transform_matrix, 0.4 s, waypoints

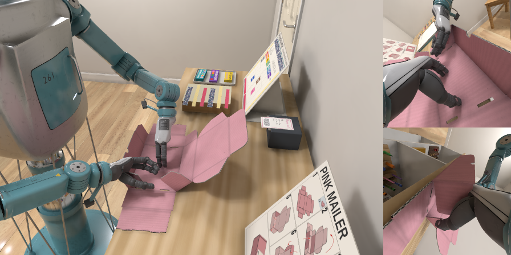R 428 -105 849, 93 6 -37, -6 100 0, 50, tips 15 14 125, 21 80 126, 4 79 125. L 425 45 817, 1 0 -100, -14 99 0, 76, tips 14 -2 125, 21 -93 125, 4 -93 125. Base. Camera 647 -760 1489, -12 82 -56, 99 15 1
right matrix: -0.368 -0.065 0.927 0.428 -0.020 0.998 0.062 -0.105 -0.929 0.004 -0.369 0.849; gripper: 0.050; thumb: 0.015 0.014 0.125; index: 0.021 0.080 0.126; middle: 0.004 0.079 0.125
left matrix: -0.991 -0.136 0.008 0.425 -0.136 0.991 -0.003 0.045 -0.007 -0.004 -1.000 0.817; gripper: 0.076; thumb: 0.014 -0.002 0.125; index: 0.021 -0.093 0.125; middle: 0.004 -0.093 0.125
base: 0.000 0.000 0.000

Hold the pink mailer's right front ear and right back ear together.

right matrix: -0.292 -0.066 0.954 0.452 -0.016 0.998 0.064 -0.105 -0.956 0.004 -0.293 0.852; thumb: 0.015 0.015 0.125; index: 0.021 0.079 0.126
left matrix: -0.991 -0.134 -0.002 0.424 -0.135 0.991 0.005 0.047 0.001 0.005 -1.000 0.809; gripper: 0.079; thumb: 0.015 -0.001 0.125; middle: 0.004 -0.095 0.126
